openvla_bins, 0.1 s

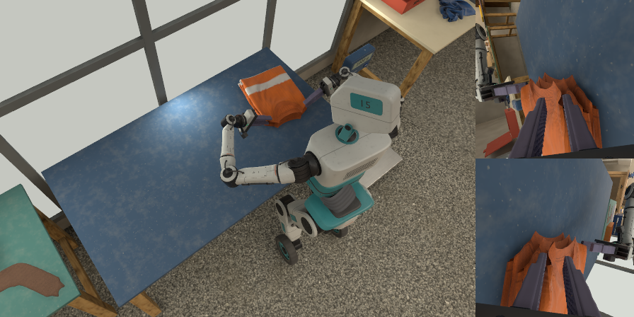R 380 -305 2035, -77 62 13, -34 -24 -91, 25. L 162 -206 1972, 81 -9 59, -43 59 68, 26. Base. Camera 1684, 3 -49 -87

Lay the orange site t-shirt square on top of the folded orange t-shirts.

129 127 128 128 128 128 51 127 129 128 128 128 128 51 128 128 128
